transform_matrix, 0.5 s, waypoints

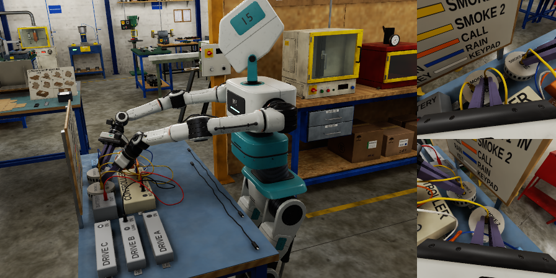R 719 -256 61, 49 53 -69, 74 -68 1, 12. L 712 -102 62, 68 -27 -68, -37 -93 0, 12. Base. Camera 659 1348 720, -26 -90 -34, -95 29 -4
right matrix: 0.463 0.737 0.493 0.719 0.516 -0.676 0.526 -0.256 0.721 0.011 -0.693 0.061; gripper: 0.012
left matrix: 0.636 -0.367 0.679 0.712 -0.250 -0.930 -0.269 -0.102 0.730 0.001 -0.683 0.062; gripper: 0.012
base: 0.000 0.000 0.000

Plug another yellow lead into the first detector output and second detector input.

right matrix: 0.479 0.738 0.476 0.718 0.526 -0.675 0.517 -0.256 0.703 0.002 -0.711 0.059; gripper: 0.000
left matrix: 0.657 -0.366 0.659 0.712 -0.258 -0.931 -0.260 -0.102 0.708 0.001 -0.706 0.060; gripper: 0.000
